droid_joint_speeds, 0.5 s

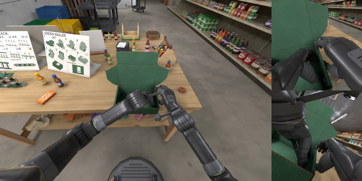R joints 2 24 -22 128 -9 -45 39, 471 -135 904, 62 22 -76, 77 4 64, 47, tips 14 19 123, 21 83 125, 4 81 125, -12 81 122, -27 83 109. L joints 40 8 -58 105 12 -79 79, 452 -109 875, 3 -49 -87, -100 -5 -1, 61, tips 14 -9 124, 22 -85 125, 4 -85 126, -12 -85 122, -27 -87 109. Torso joints 290. Base. Head 0 46. Camera 90 -1 1379, 67 0 -75, 0 -100 0

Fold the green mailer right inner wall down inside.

[0.02, 0.10, 0.00, 0.00, 0.13, 0.04, -0.01, 0.40, 0.005, -0.011, 0.001, 0.001, -0.004, 0.001, 0.000, 0.000, 0.000, 0.000, 0.000, 0.000, 0.000, 0.000, 0.000, 0.00, 0.01, 0.00, 0.00, 0.00, 0.00, 0.00, 0.38, 0.003, 0.001, 0.000, -0.001, 0.004, 0.002, 0.000, 0.000, 0.000, 0.000, 0.000, 0.000, 0.000, 0.000, 0.000, 0.000, 0.000, 0.000, 0.000, 0.00, 0.00]
